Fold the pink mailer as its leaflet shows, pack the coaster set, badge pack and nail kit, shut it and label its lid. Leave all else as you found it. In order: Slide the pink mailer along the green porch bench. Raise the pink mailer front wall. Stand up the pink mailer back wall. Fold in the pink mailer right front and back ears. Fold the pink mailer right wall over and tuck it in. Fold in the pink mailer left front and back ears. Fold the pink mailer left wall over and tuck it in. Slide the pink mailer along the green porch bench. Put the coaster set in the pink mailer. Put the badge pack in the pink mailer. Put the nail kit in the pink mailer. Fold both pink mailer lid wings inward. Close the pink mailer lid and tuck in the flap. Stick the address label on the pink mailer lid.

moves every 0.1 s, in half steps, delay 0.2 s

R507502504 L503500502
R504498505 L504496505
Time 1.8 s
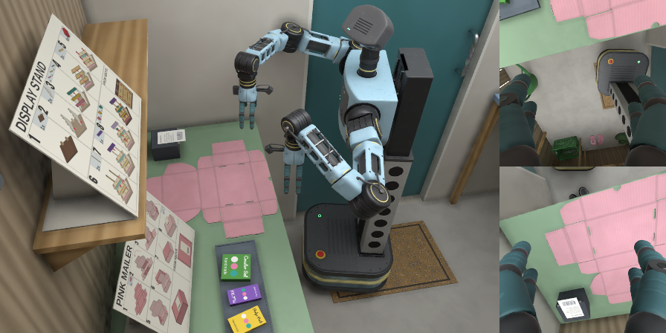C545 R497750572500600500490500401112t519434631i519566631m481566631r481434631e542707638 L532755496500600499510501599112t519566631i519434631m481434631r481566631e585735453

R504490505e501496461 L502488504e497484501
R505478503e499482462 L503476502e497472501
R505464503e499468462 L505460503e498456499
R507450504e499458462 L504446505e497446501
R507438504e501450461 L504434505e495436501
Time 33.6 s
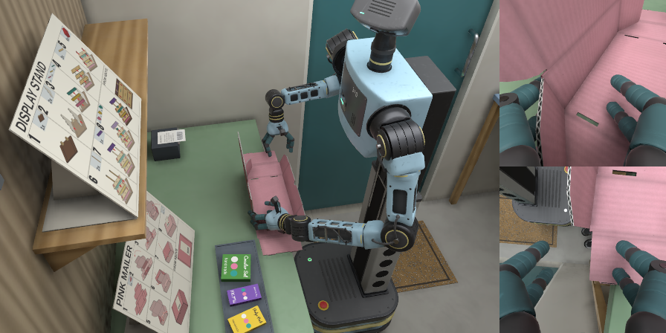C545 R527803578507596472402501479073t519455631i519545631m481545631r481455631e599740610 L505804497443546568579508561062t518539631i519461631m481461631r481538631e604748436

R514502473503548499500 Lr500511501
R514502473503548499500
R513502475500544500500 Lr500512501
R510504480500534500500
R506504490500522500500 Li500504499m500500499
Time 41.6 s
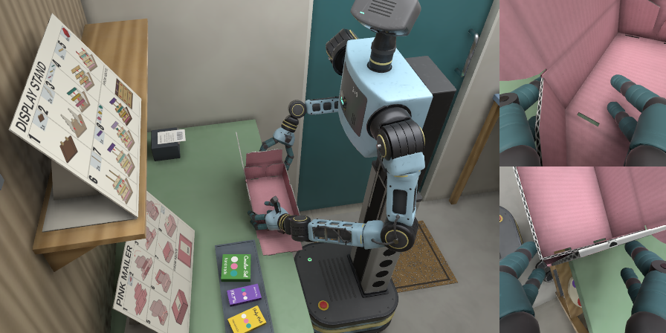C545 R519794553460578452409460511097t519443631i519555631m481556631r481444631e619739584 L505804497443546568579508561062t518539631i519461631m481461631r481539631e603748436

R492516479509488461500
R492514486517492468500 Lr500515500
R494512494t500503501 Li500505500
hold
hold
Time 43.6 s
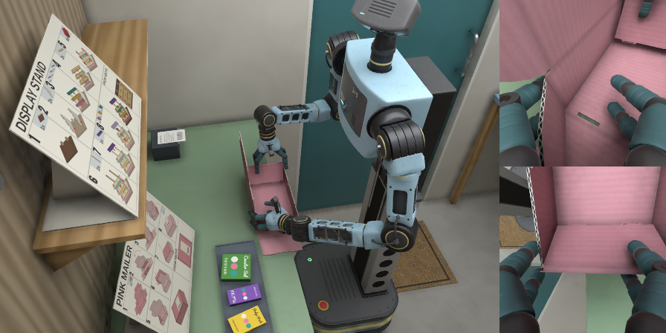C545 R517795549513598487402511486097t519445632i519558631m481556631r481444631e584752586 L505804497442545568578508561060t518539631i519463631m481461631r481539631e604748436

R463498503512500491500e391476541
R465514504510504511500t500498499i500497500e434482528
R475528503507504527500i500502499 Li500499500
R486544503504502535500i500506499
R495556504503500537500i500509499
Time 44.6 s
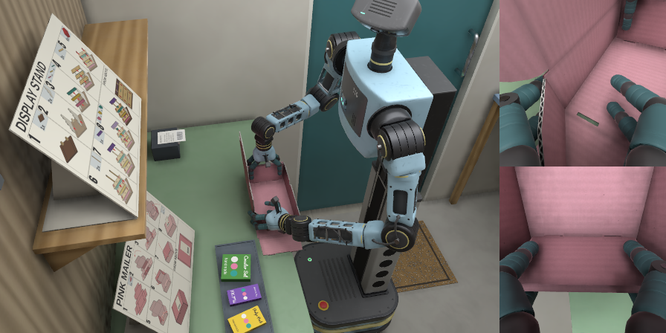C545 R511802547501600502401501485095t519443631i519554631m481556631r481444631e571749597 L505803497442545568578508561062t518539631i519461631m481461631r481538631e604748436

R496506521550502507500t498502501
R497498517547502507500i500505500
R499492513541502509500i500505500e470508445 Lr500516500
R498490511522500513500t498503501 Lr500516500
R501490510500496519500i500504500
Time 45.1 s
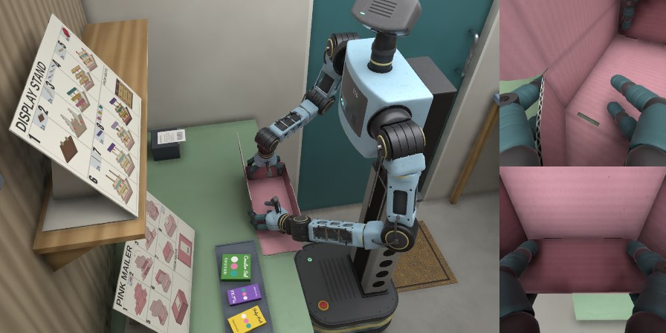C545 R510802549496596529401500485098t519443631i519557630m481556631r481444631e567749592 L505803497442545568579508561062t518539631i519460631m481461631r481539631e604748436

R503490511483494527500
R504490512476492532500t498503501i500501500 Lm500500501
R505488510479494539500i500499500
R505486510483496543500
R506486513486500546500t499505501i500493502m500494501r500506501 Lm500501500
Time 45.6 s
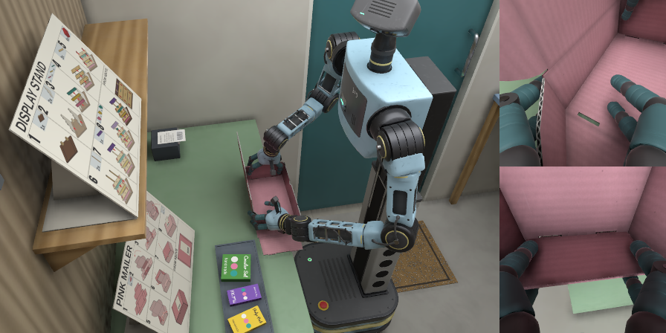C545 R510799550480594526403484484102t519442631i519561631m481556631r481444631e571749595 L505803497442545568579508561062t518539631i519461631m481461631r481539631e604748436

R506486513489504545500t499509502i500488503m500488502r500511502
R507490516495510539500t500510502i500486503m500486502r500514502 Lr500516499
R504494516498516529500t499508501i500490501m500491501r500509501
R501502517500516512500t499503500i500495500m500499500r500501500
R496512514502510492500t499501499i500499499m500505499r500495499
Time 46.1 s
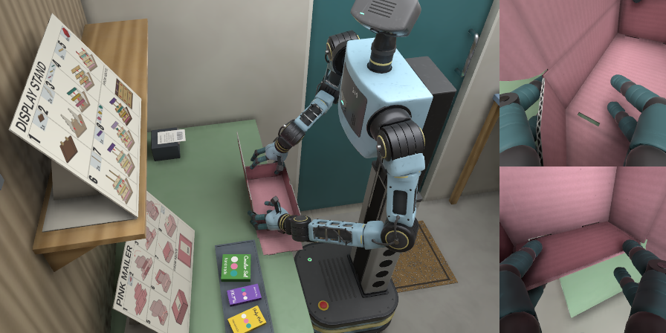C545 R511796550454587520411456488088t519447632i519552633m481545633r481454633e581746605 L505803497442545568579508561062t518539631i519461631m481461631r481539631e604748436

R493520512502502478500t499500500i500501499m500507499r500493499
R491524511502498471500i500501500m500507499r500494499
R491524511502498473500t499499500i500500501r500495499
Ri500499501m500504500
Ri500497502r500497500 Lm500499499
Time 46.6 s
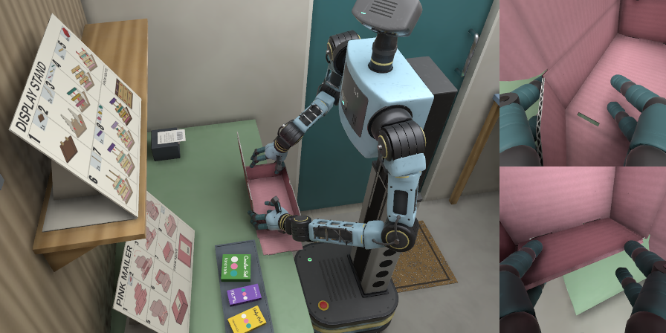C545 R511796551459589521409460492092t519447632i519555630m481550632r481450632e581747603 L505803497442545568578509562062t518539631i519461631m481461631r481539631e604748436

R495520516t499498500m500502500
Ri500494502r500498500 Li500501500
Ri500494502m500501500
hold
R495516516501504491500
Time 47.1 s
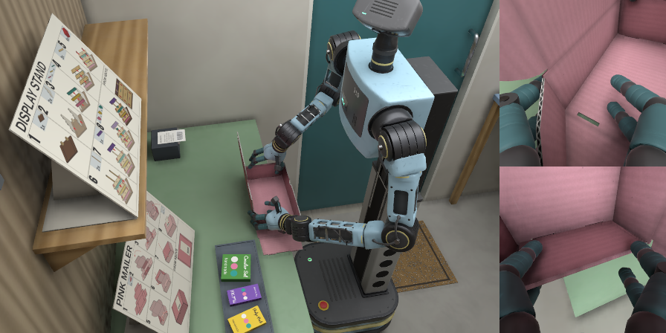C545 R511797551462590521408463490098t519447632i519561629m481553632r481446632e580747602 L505803497442545568578509562062t518539631i519461631m481461630r481539631e603748437

R494506513492506493500t500497499i500496502m500502499r500498499 Lm500500501
R493494512486506489500t500495499i500498502m500504499r500496499
R495474509481502477500t500494499i500499502m500505499r500495499
R495460504478498463500r500496500 Lm500501500
R497450498476490448500t499497500i500501501 Lm500501500
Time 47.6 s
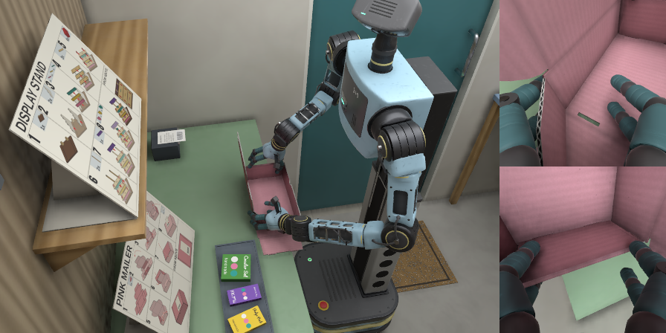C545 R510796551464592516407465492099t519444631i519559630m481556631r481444631e581747603 L505803497442545568578508562062t518539631i519461631m481460631r481539631e604748436

R499448486470486442500t499498500
R503462469456484450500t500499500
R506478452438486463500t500501500
R508492444427488474500
R508506444427492481500
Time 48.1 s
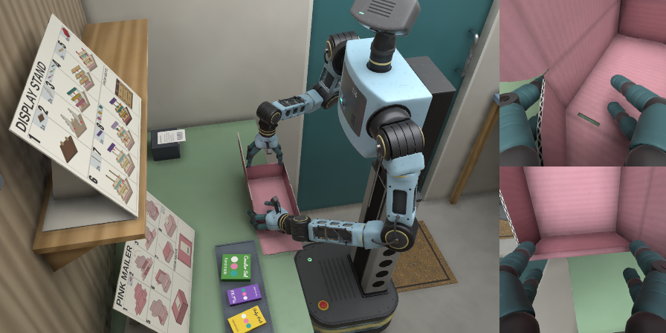C545 R510787547495600494401494489105t519439631i519560631m481559631r481441631e574748600 L505804497442545568579508561062t518539631i519461631m481461631r481539631e604748436

R507526450442496488500
R505550461462498493500t500501500i500499500m500498500r500502500
R505570473t500508501i500488502m500487502r500512502
R504580481491500499500t500502500i500497500m500498500r500502500
R504576486t500509501i500486502m500486502r500514502
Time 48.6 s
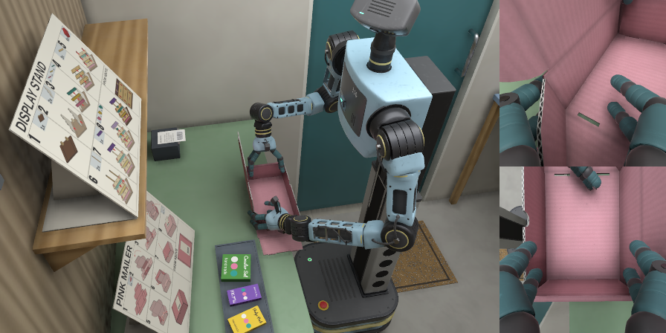C545 R512790536507589456401500485102t519441631i519560631m481558631r481442631e578750596 L505803497442545568578508561062t518539631i519461631m481461631r481539631e604748436

R502566492t500498499i500502499m500504499r500497499
R502550497
R502538501t500496499 L509520505
R501532503 L509512505r500515500
R501528503 L514504497491500504500t500506500i500494500m500494500r500522499e500494484
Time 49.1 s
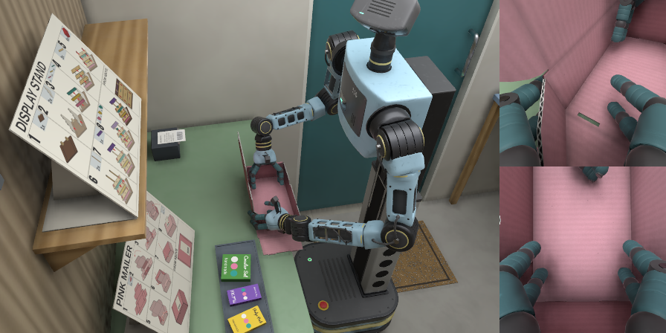C545 R512803533507588454401500485093t519445631i519554632m481554632r481446632e579750593 L505803497442545568578508561062t518539631i519461631m481461631r481539631e604748436

R501524503 L527494479m500493500r500523498
R503522502 L538488457489504503500m500492500r500523497
R505524503 L534486444477520495500m500494500r500518497
L517488440465538488500t500501500m500499500r500504499
Rr500501501 L502496443452554478500r500489501
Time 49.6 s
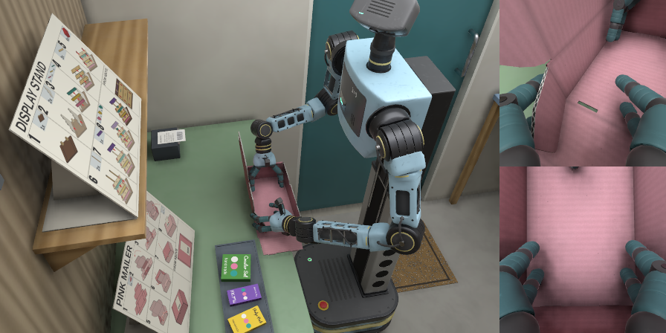C545 R512806533506588454401500485096t519444631i519556631m481555631r481443631e579751593 L509802492442547566579511561072t518544631i519456631m481454631r481558630e607747432

L492502444442566472500m500502500r500485502
Rm500501501 L489506444435572468500r500486501
L488506443434572467500
L487504448437568469500r500496500
Rm500502501 L494502459444562473500
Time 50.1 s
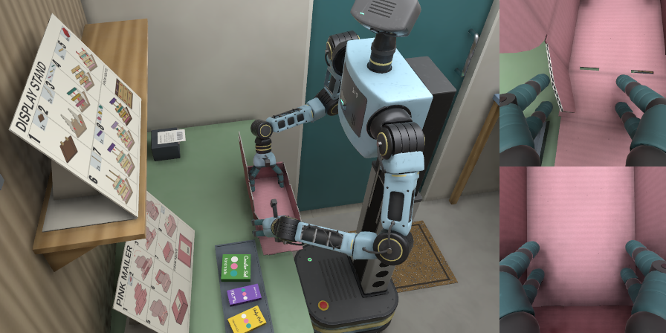C545 R512806533506589454401500485096t519444631i519556631m481555631r481443630e579750593 L510803481478576561597512520074t518545631i519455631m481454631r481548631e594741420

L516500486459556482500
Rr500502502 L542500512475554492500
L565500523483556497500
Rm500503500 L579500520488554500500
L586500501493538500500
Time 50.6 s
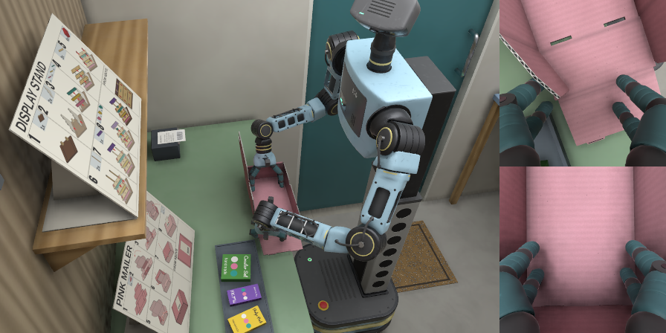C545 R512806533506589454401499486096t519444631i519556631m481555632r481443631e579750593 L514803476509592538597500477074t518545631i519455631m481455631r481545631e576737421

L584502481497516501500
L574502467501486498500i500502500
Rm500504499r500502501 L560504466505464496500
L549504473507450497500
Rr500502501 L541504483507442497500
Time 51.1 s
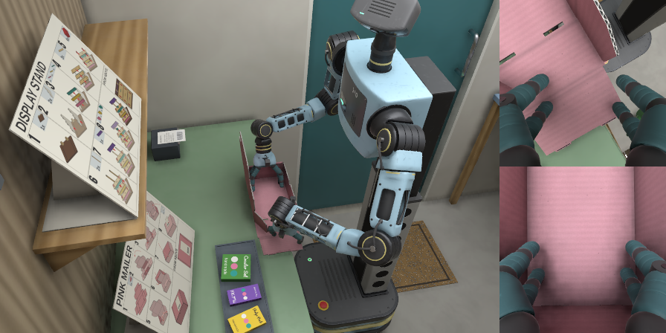C545 R512806533506589455401500485096t519444631i519556631m481555631r481444631e579750593 L530803473513593533593500463074t518545631i519455631m481455631r481545631e583735415

L531502495505438499500
L523502509504436498500
L516502524501436498500
Rr500502501 L512502538498436499500
L508500545497436501500
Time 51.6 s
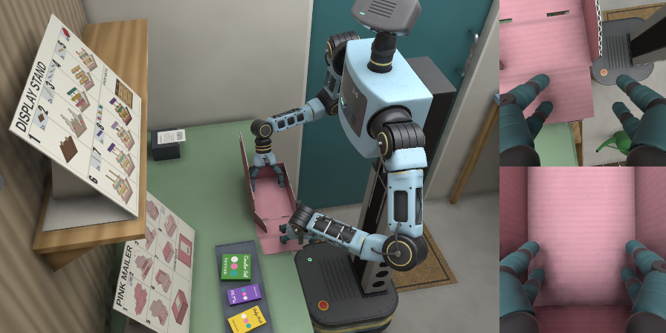C545 R512806533507589455401500485096t519444631i519556631m481556631r481444631e579750593 L536803471500592540600499504074t518545631i519455631m481455631r481545631e596731408

L507500546496438500500
Rm500504500 L507500542497442498500
L506502536498452499500
L503502525498468499500
hold
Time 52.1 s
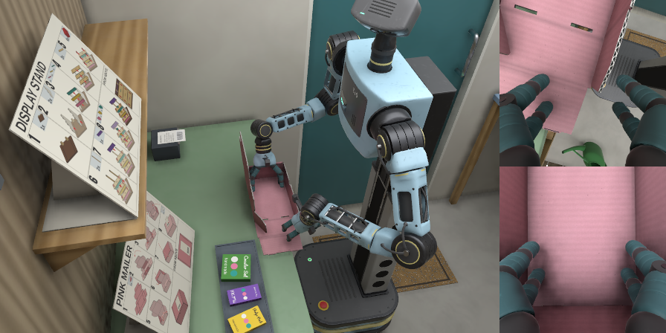C545 R512806533507589455401500485096t519444631i519556631m481556631r481444631e579750593 L538803478484593534589499546074t518545631i519455631m481455631r481545631e604735413

hold
hold
L500502504500500500500
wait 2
L501502505
hold
L502504508
hold
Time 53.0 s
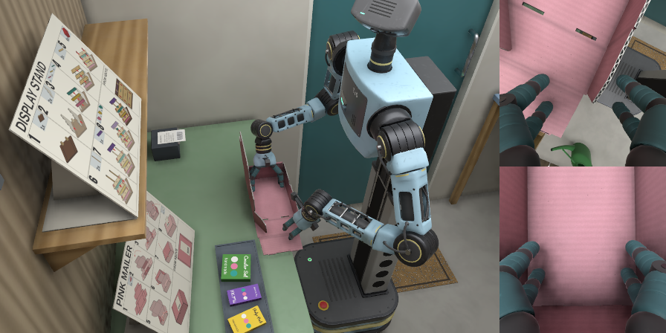C545 R512806533507589455401500485096t519444631i519556631m481556631r481444631e579750593 L538803480481593532584499555074t518545631i519455631m481455631r481545631e607737417

hold
hold
L477502500500498500500t500502500i500497500m500498500r500502500
L452502499500496500500t500511500i500489500m500489500r500511500
Rm500505500 L427502493
L415502490
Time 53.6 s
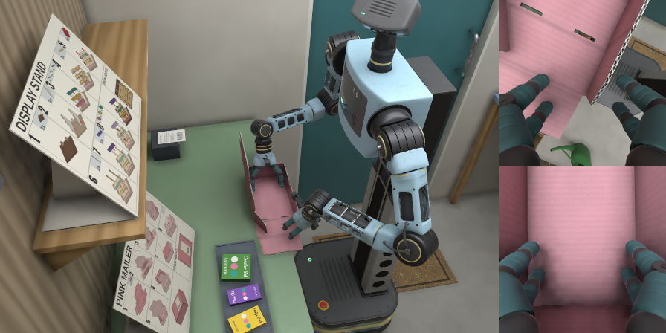C545 R512806533507589455401500485096t519444631i519556631m481556631r481444631e579750593 L538803481481593532584499555074t518545631i519455631m481455631r481546631e606738417

L415500490
L424500494
L449502504499510502500
Rm500504499 L471502517502522501500
L486502531503534502500t501497501
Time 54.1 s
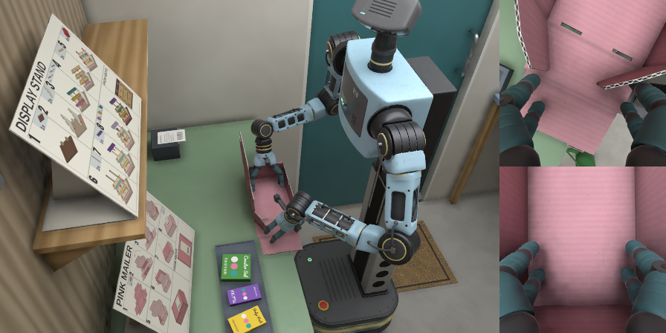C545 R512806533506589455401500486096t519444631i519556631m481556632r481444631e579750593 L522803478480593532583498556098t518558630i519445631m481444631r481556631e596741421

L492504544503542502500
L496504561503546502500
Rm500505499 L497502575503546502500
L494502587502536501500
L490502594502526501500t500502499
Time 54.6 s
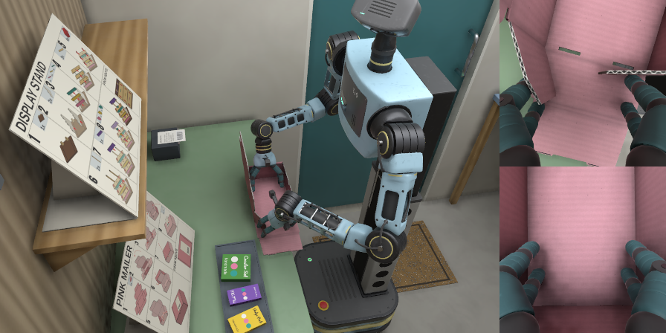C545 R512806533507589455401500485096t519444631i519556631m481556631r481444631e579750593 L518804484487592537593499536094t519554632i519444631m481444631r481556631e589742423

Rm500505499 L487502595500518500500
L488502586500514500500t500503499
L493500559
Rm500502500
Lt500502500i500498500
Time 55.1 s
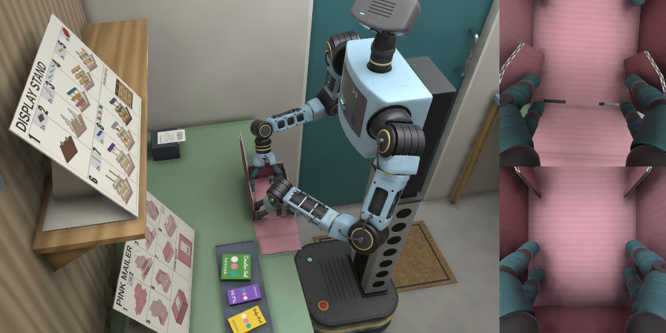C545 R512806533507589455401500485096t519444631i519556631m481558631r481444631e579750593 L517804501494591540598499517094t519555631i519445631m481444631r481556631e580746433

Rm500501500
hold
hold
Rm500500501
L503504488502500501500
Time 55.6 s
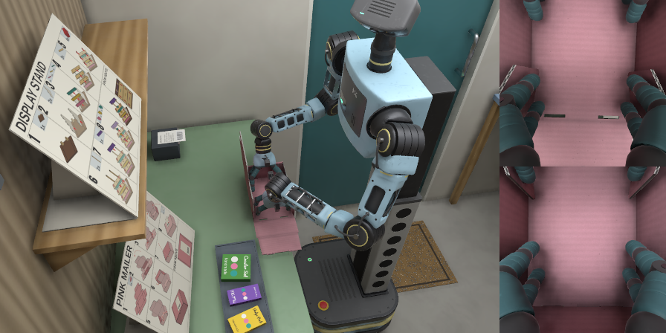C545 R512806533507589455401500485096t519444631i519556631m481558630r481444631e579751593 L516803505494591540599499516097t519557631i519444631m481444631r481556631e578746435

Rm500499501 L508506456501500505500
L514508419502498508500e537474427
L522508390503498511500
Rm500498500 L541506382502494513500t500499500i500498500
L571504391500488512500i500499500
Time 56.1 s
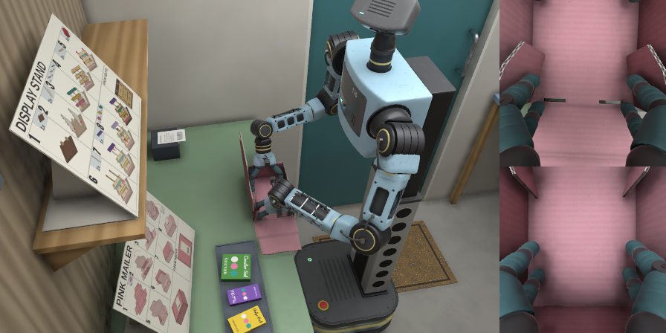C545 R512806533507589454401500486096t519444631i519556631m481558631r481444631e579750593 L517804497491591541599502517097t519557631i519444631m481444631r481556631e582745431

Rm500498501r500502501 L598504405498482511500
L615504415499476509500i500501500
L619508420504472509500
Rm500497501 L616516421508468510500
L605528428514466508500
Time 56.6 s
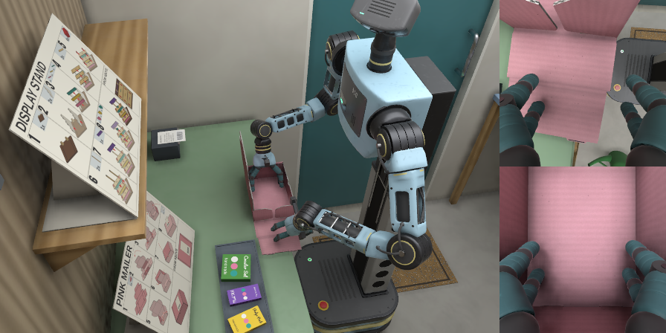C545 R512806533507589455401500486096t519444631i519556631m481558630r481444631e579750593 L533805475479589540596510528097t519556631i519443631m481444631r481556631e601734412

L589538442515470509500
Rm500496502 L564552464513476506500
L537566492509484505500
L514568516505490503500
L502560532503494502500
